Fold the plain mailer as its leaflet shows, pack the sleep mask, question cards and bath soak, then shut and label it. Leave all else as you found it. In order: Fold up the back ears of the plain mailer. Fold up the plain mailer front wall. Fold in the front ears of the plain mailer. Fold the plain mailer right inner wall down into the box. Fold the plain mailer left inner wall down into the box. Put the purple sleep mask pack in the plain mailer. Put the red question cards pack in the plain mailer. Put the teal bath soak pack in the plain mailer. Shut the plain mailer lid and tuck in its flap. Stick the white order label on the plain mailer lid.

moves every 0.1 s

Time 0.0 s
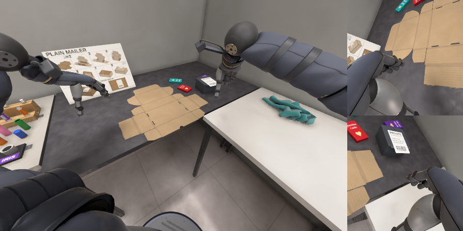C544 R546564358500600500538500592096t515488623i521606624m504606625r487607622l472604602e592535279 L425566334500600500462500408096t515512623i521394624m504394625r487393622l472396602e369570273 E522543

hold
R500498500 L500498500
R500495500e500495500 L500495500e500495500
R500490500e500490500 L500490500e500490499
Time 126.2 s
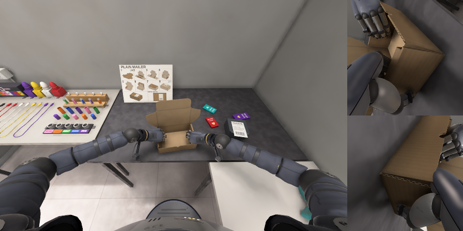C549 R529662349494564576401508486004t516539622i519558625m503558624r487557621l473556608e611603267 L474662343500587548400502496014t515464622i521434626m504436625r488439622l472438610e389600276 E500548

Lt503482493i499517495m500506498r500502500
L501502503t504481493i499517495m500506498r500503499l500502500
Lt504480492i499517494m500506498r500504499
Lt505479492i499518494m501506498
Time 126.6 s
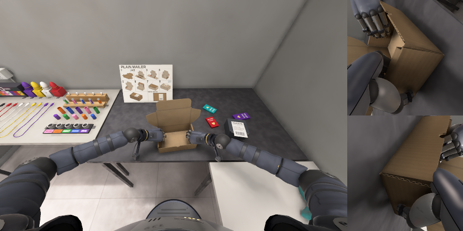C549 R529662349494564577401508486004t516539622i519558625m503558624r487557621l473556608e611603267 L474662343500588548400502496011t515463622i521436625m504438624r488440622l472440610e389600276 E500548

Lt505478491i499518494m501507498l500501500
Lt505477490i499519494r500504499
Lt505476489m500507497
Lt506475488i500519493m500507497r500504498
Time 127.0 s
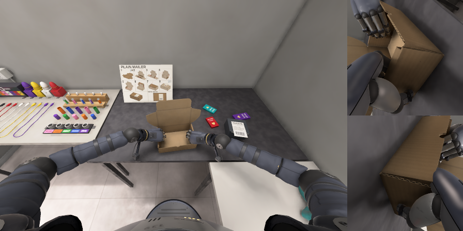C549 R529662349494564576401508486004t516539622i519558625m503558624r487557621l473556608e611603267 L474662343500588548400502496009t515462622i520438626m505439624r487441622l472440610e389600276 E500548

hold
Lt506474488r501504498
hold
hold
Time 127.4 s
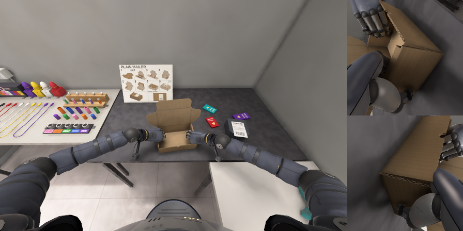C549 R529662349494564577401508486004t516539622i519558625m503558624r487557621l473556608e612603267 L474662343500588548400502496006t515461622i522439625m504440624r488442621l472440610e389600276 E500548

hold
L503502501507500501500t505478490r500503499
L503502500515500502500t505481492i498515494m500505498r500502499
L502503500517500502500t505483493i498514495m500504498
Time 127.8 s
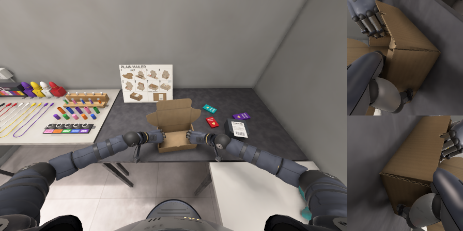C549 R529662349494564577401508486004t516539622i519558625m503558624r487557620l473555608e611603267 L474662344498580560400500496006t515461622i522439625m504440624r488442621l472440610e389603272 E500548

L502504500516500502500t505484494i498513495
L502506501514500502500t505485495i499512496m500503499
L501508502512500502500t504485494i499511496r500501500
L500512502512500502500i499509497m500501500
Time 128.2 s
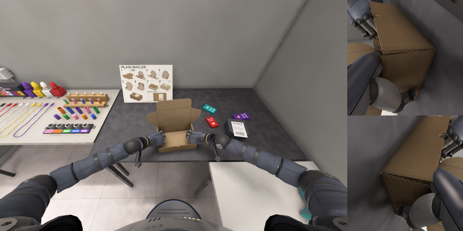C549 R529662349494564577401508486004t516539622i519558625m503558624r487557620l473555608e611604267 L474661345496568573400500496006t519463623i521442624m504442623r488443621l472440610e390609265 E500548

L500516502512500503500t499485494i499509497
R504512501 L500518501509501503500r500501500
hold
hold
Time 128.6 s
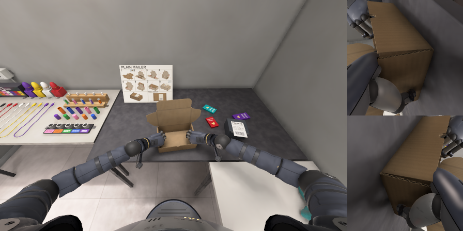C549 R529662349494563577401508486004t516539622i519558625m503558624r487557620l473555608e611604267 L475661345495565576400498495006t519464623i520444624m504442624r488444621l472440610e391612263 E500548

Li500505498
hold
hold
R502508500502500500500 L500509501504501501500
R500505499500502500500 L501504502501502500500
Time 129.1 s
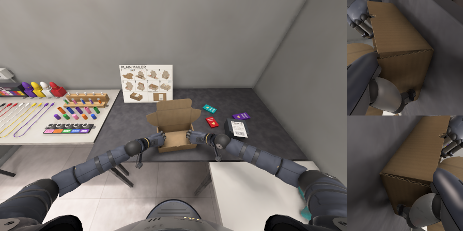C549 R529662349495565576401508487004t516539622i519558625m503558624r487557620l472555608e611604267 L474661344494566574400498494005t518463623i521444624m504442624r488444621l472440610e391612263 E500548

R500504496501504500500 L503502505502505499500t499485495
R500503493502506500500 L502501507504508499500
R499503491502507500500 L502502507504510499500
R498503492502507500500 L500502508503509500500t499485494
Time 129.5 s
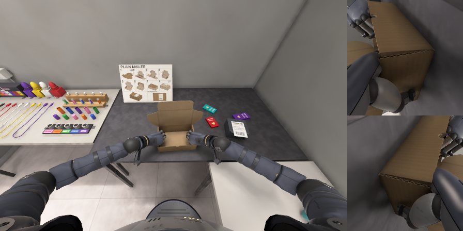C549 R529662346502565576400508495004t516539622i519557624m503557624r487557620l473555608e608610260 L475661346501567574400498502006t518464623i521444624m504442624r488444621l472440610e388606267 E500548

R498504495502505500500 L499502506502506500500
hold
hold
R499504500
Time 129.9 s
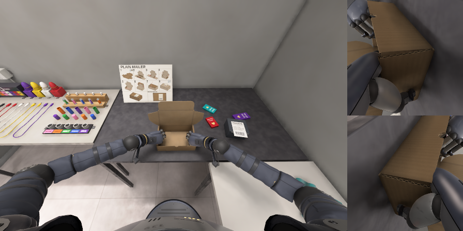C549 R529662345505565576400508500004t515539622i519557624m503557624r487557620l473555608e607613256 L474661347503567575400498506005t519463623i521443624m504442624r488444621l472440610e387603271 E500548

Rt503520491i501488495m501495498 Lt499489496i500505498
R499503500t501507498i500496499m500498500r500499500 L501502501t500496499i500502499
R499502500t500499500i500501500m500501500r500501500l500501500 Lt500501500i500499500m500499500r500499500l500499500
R499501500t500498500i499502500m500502500r500503500l500503500 L500501501t500502500i500498500m500498500r500497500l500497500
R500500500t500498500i499503500m500504500r500504500l500504500 L500498500500501499500t499502499i500496500m500496500r500496500l500496500
R500499500t500497500i499504500m500505500r500505500l500505500 L500488498493500498500t499503500i500495500m500495500r500495500l500495500
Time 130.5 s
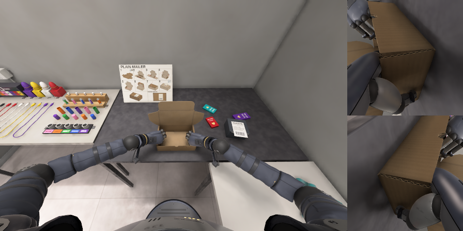C549 R529662345505565576400507500009t516535623i519559625m504559624r487559620l473557608e607612256 L475661347504566575400498507010t519466623i521441624m504441624r488442621l472439610e387602271 E500548

R501496500500500500500t499486501i500513501m500513501r500513501l498516501 L500475496485499497500t497514501i500487501m500487501r500487501l499485500
R501484500491499503500t499478501i501520500m500518501r500520501l498519502 L499462494476496495500t497522501i500479501m500481501r500482501l500479500
R502470501481498506500t500474501i502525500m500521501r500524501l500525500 L495457491471493494500t497525501i500476501m500477501r500478501l498477499
R503461501473499509500t500482501m500517500 L485465489474484493500l501486498
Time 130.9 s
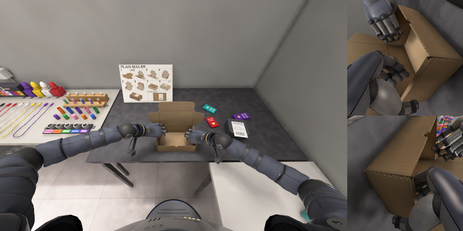C549 R530655344501575567400503498050t515514624i520580625m503579625r487580622l471580610e611606262 L474647344506586551400507500052t516487624i521419625m504420625r488422622l471415610e383587279 E500548

R506459499470503511500r500509500l502509499 L473477488479475493500i500492500m500491500r500488500
R516466495474513510500 L465485487484470493500
R527477491481523508500t500499500r500502500l500502500 L462487488487468494500i500499500l500498500
R535485489485530506500l500502499 L463490488487467495500l500499500
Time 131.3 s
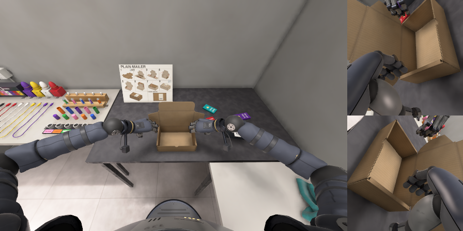C549 R536642341497593536402491517069t515505624i521589625m503589625r487589622l473590609e617596266 L461639338499596528410512458069t515496624i521411626m504411625r488410622l472409608e375583270 E500548

R538488490487532505500 L464490489487467495500
R538490491488533505500 L464490489487467495500
R537491491488533505500 L463491490488468495500
R536490491487532505500 L467492491489472496500l500501500
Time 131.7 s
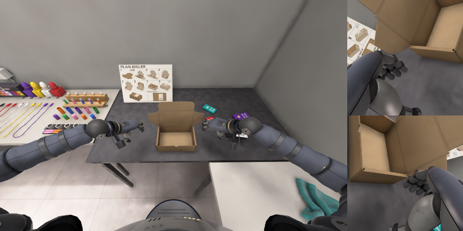C549 R552638336503598518422491562069t515504624i521589625m503589625r487590622l474588609e625590256 L444635332498600509441506420070t515496624i521411626m504411625r488410622l472409608e368579259 E500548

R535490491487531504500 L474493492491478497500l500499500
R532492492489528503500 L486496495495487498500l500499500
R526494494492522503500
R514497497495512502500
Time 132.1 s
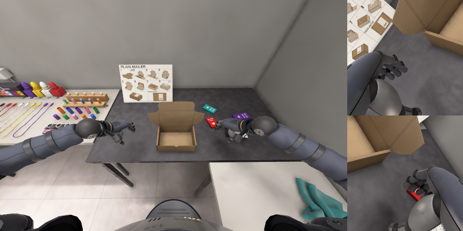C549 R566634332501600501453499588069t515504624i521589625m503589625r487590622l474588609e629583250 L437633330501600500460500408070t515496624i521411626m504411625r488410622l472408608e366575256 E500548

R504499499
hold
hold
hold
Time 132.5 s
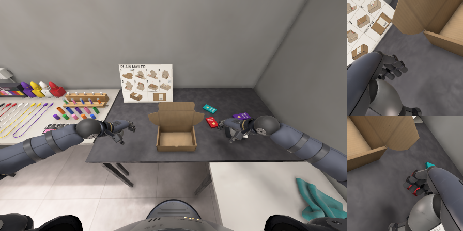C549 R567634332500600499456501590069t515504624i521589625m503589625r487590622l474588609e630582250 L437633330500600500459500409070t515496624i521411626m504411625r488410622l472408608e366576256 E500548

L500500500
R501500499 L499500499
R501500498 L499499498
R501499498 L499499498
hold
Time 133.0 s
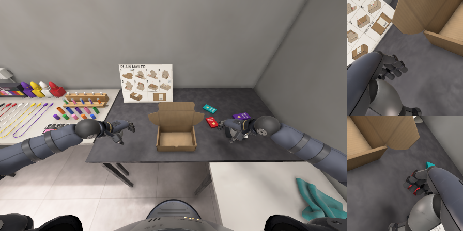C549 R567633331500600499456501590069t515504624i521589625m503589625r487590622l474588609e630582249 L437633329500600500459500409070t515496624i521411626m504411625r488410622l472408608e365575255 E500548

hold
hold
R500500500500501500500 B502500501
B513500501
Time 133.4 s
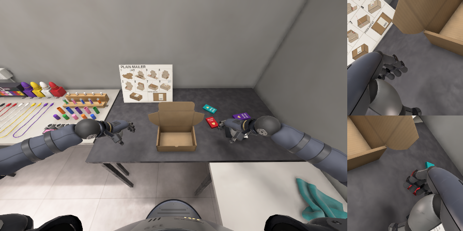C549 R567633332500600499457501590069t515504624i521589625m503589625r487590622l474588609e630582249 L437633329500600500459500409070t515496624i521411626m504411625r488410622l472408608e365575255 E500548

B528500500
R500502504 B538500500
L501504507 B539500500
B529500500
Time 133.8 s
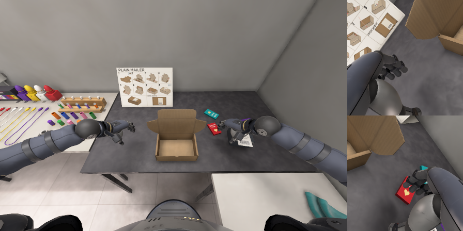C549 R567634331500600499457501590069t515504624i521589625m503589625r487590622l474588609e630582245 L437634329500600500459500409070t515496624i521411626m504411625r488410622l472408608e365575251 E500548

B513500500
hold
hold
hold
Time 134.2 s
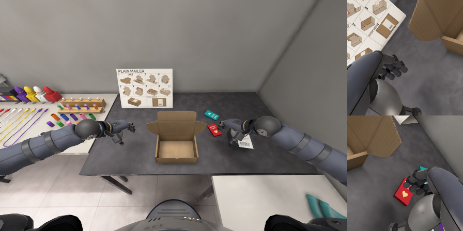C549 R567633331500600499457501590069t515504624i521589625m503589625r487590622l474588609e630582249 L437633329500600500459500409070t515496624i521411626m504411625r488410622l472408608e365575256 E500548

hold
hold
hold
hold
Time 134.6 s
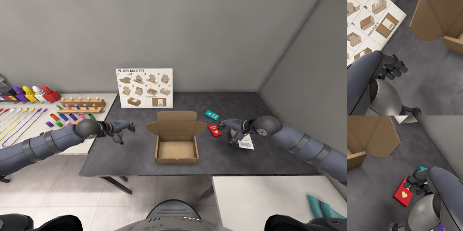C549 R567634331500600499457501590069t515504624i521589625m503589625r487590622l474588609e630582248 L437634329500600500459500409070t515496624i521411626m504411625r488410622l472408608e365575254 E500548

hold
hold
R515502512500502500500t500496500i500504500m501505500r500504500l499506498
R531504525500504500500
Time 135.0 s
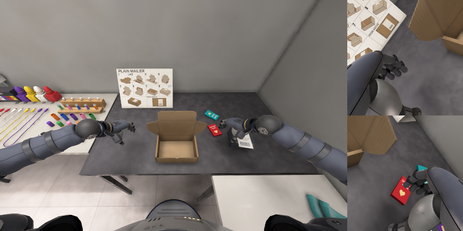C549 R572634335500600499459501591074t515503624i521591625m504591625r487592622l473590609e630581249 L437633329500600500459500409070t515496624i521411626m504411625r488410622l472408608e366575255 E500548

R544504532500506500500l499506498
R549504534500506500500m500501500
R551503535501506500500
R550504536501506500500
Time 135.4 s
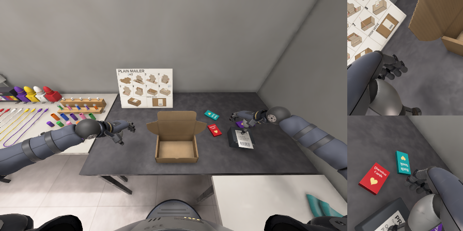C549 R592636349500600500467500594078t515501624i521593625m504593625r487594622l472595607e629582252 L437633329500600500459500409070t515496624i521411626m504411625r488410622l472408608e365575256 E500548

R550504537500507500500
R550504537500507500500
R551504536501507500500
R550505535501506499500
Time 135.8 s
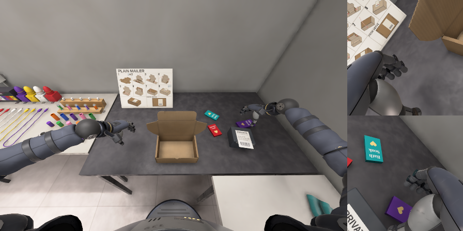C549 R614637365499600500476500597078t515501624i521593625m504593625r487594622l472595607e625586261 L437633329500600500459500409070t515496624i521411626m504411625r488410622l472408608e365575255 E500548

R546512534501505499500
R539520530
R522528519500500499500
R505529507500497499500
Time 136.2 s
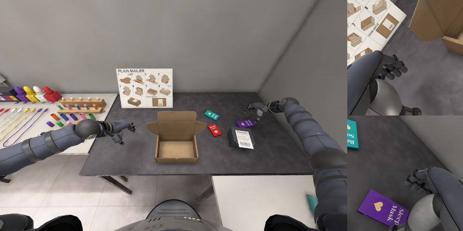C549 R627647375499600499478500598078t515501624i521593625m504593625r487594622l472595607e615588276 L437633329500600500459500409070t515496624i521411626m504411625r488410622l472408608e365575255 E500548

R498519500
R499506499
hold
hold
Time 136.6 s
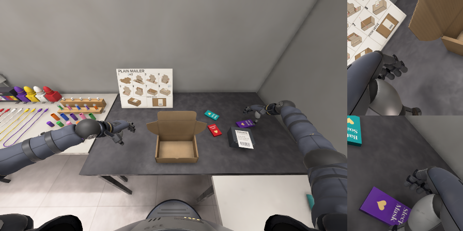C549 R626650375500600500477500597078t515501624i521593625m504593625r487594622l472595607e613590278 L437633329500600500459500409070t515496624i521411626m504411625r488410622l472408608e365575256 E500548

hold
hold
hold
hold
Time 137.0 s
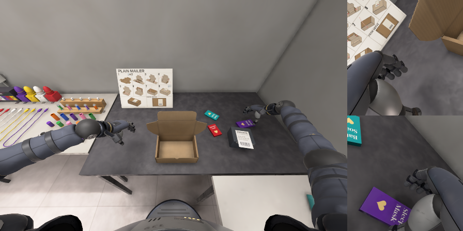C549 R626650375500600500477500597078t515501624i521593625m504593625r487594622l472595607e613590277 L437633329500600500459500409070t515496624i521411626m504411625r488410622l472408608e365575255 E500548

hold
hold
R503516502500499500500
R506532503
R503537503
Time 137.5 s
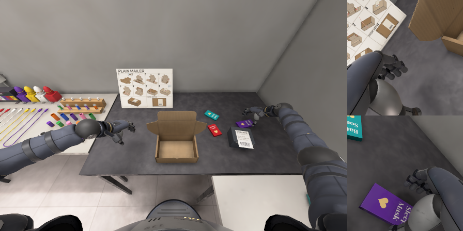C549 R628656376500600500476500597078t515501624i521593625m504593625r487594622l472595607e609591282 L437633329500600500459500409070t515496624i521411626m504411625r488410622l472408608e365575256 E500548

R501530502
R500518500
hold
hold
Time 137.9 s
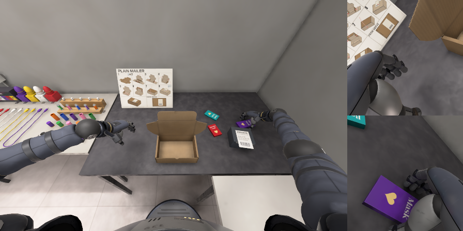C549 R628665376500600500476500597078t515501624i521593625m504593625r487594622l472595607e603592287 L437633329500600500459500409070t515496624i521411626m504411625r488410622l472408608e366575255 E500548

hold
Rt500504500i500495500m500495500r500497500l500496501
Rt500512500i500487500m500488500r500489500l500489502
Rt500512500i500487500m500488500r500489500l500491502
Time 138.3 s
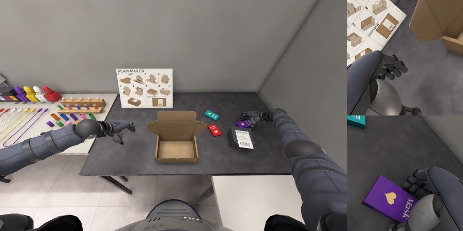C549 R628665376500600500476500597067t515505625i521587625m504588625r487590622l473589609e603592287 L437633329500600500459500409070t515496624i521411626m504411625r488410622l472408608e365575255 E500548

Rt500511500i500494500m500490500r500489500l500493501
Rt500503500i500496500m500495500r500495500l500495500
Ri500498500m500501500r500494500l500494500
Rt500508499i500494500m500499500
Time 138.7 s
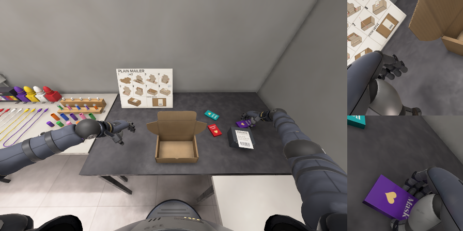C549 R628665376500600500476500597054t515511625i520580625m504580625r487579622l473580609e603592287 L437633329500600500459500409070t515496624i521411626m504411625r488410622l472408608e365575255 E500548

Rt501516498i500492499m500497499r500498499
R500497500t500517498i500492499r500498499
R500483500t500518498i500489499m500495500l500497500
R500467500m500495500
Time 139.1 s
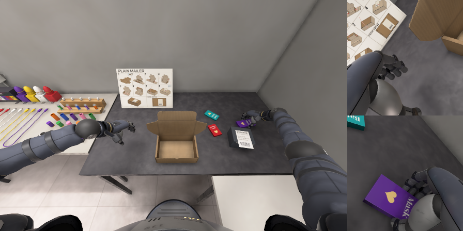C549 R628662376500600500476500597051t516514624i520579625m504580625r487579621l473578609e605592285 L437633329500600500459500409070t515496624i521411626m504411625r488410622l472408608e366575255 E500548

R501456499l500497500
R499453497t500516498m500495499e524486482
R494457491500503500500t500515498i500490499m500496499r501498500
R486466482500506500500t500514498i500491499
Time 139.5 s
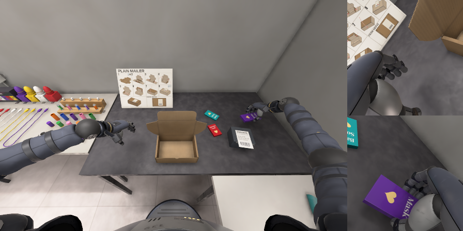C549 R627643375500600500478500597050t515513625i521579625m504579625r487579621l473575609e616587276 L437633329500600500459500409070t515496624i521411626m504411625r488410622l472408608e365575255 E500548

R472481471500506500500t500513498i500492499
R458493463500503501500m500497499
R450499460500501501500t499512498
R449500460500501501500
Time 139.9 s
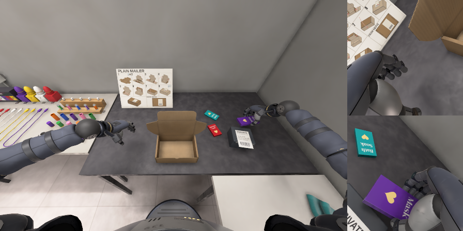C549 R612638360501600500483500599051t515513624i521579625m504579625r488579622l473575609e626584258 L437633329500600500459500409070t515496624i521411626m504411625r488410622l472408608e365575256 E500548

R450500461
R450500461500501501500t500514499
R451500461
R451500460499501501500
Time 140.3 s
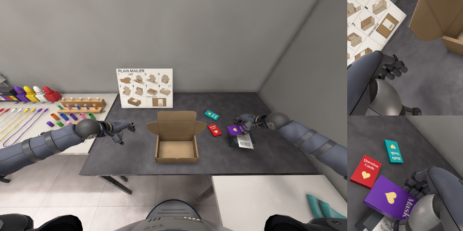C549 R591639343501600501485499599051t515513624i521578625m504579625r488579622l473575609e631580248 L437633329500600500459500409070t515496624i521411626m504411625r488410622l472408608e365575255 E500548

R451500460499502501500
R450500461
R448500464500501501500
R446500470499502501500
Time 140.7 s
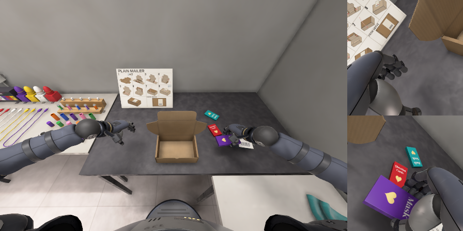C549 R570639327500600501487499599051t515513624i521578625m504579625r488579622l473575609e630584245 L437633329500600500459500409070t515496624i521411626m504411625r488410622l472408608e366575255 E500548

R443501480499503500500
R440501490500503500500
R437501497500504500500e453552533
R437501500499504500500
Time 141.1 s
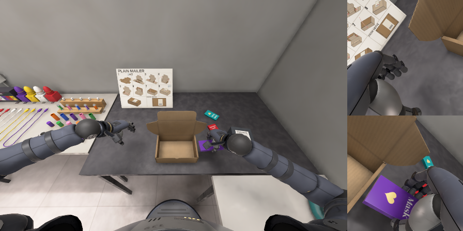C549 R544639321500600500492500600051t515513624i521578625m504579625r488579622l473575609e615605255 L437633329500600500459500409070t515496624i521411626m504411625r488410622l472408608e365575255 E500548

R437501501499504500500t501514499r500498500
R437502501500504500500
R437502503500503500500
R440502506500503500500e440516527
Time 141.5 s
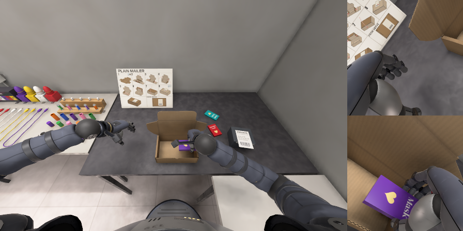C549 R517640322500600500498500600051t515513625i521578625m504579625r488579622l473575609e588620268 L437633329500600500459500409070t515496624i521411626m504411625r488410622l472408608e366575255 E500548

R450503509e452507522
R463504510
R480503506
hold
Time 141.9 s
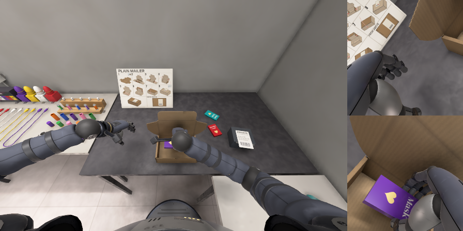C549 R501641325500600500500500600051t515513625i521578625m504579625r488579622l473575609e573622275 L437633329500600500459500409070t515496624i521411626m504411625r488410622l472408608e366575255 E500548

hold
R501499500
R500502500
R500515500
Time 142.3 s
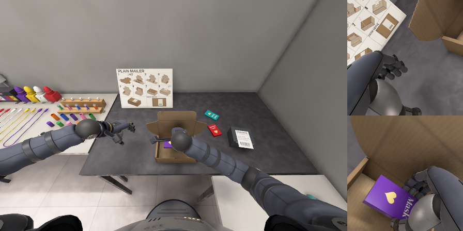C549 R500642325500600500500500600051t515513625i521578625m504579625r488579622l473575609e572622275 L437633329500600500459500409070t515496624i521411626m504411625r488410622l472408608e365575255 E500548

R501530499
R501538499
R501539500
R500535500e504504491
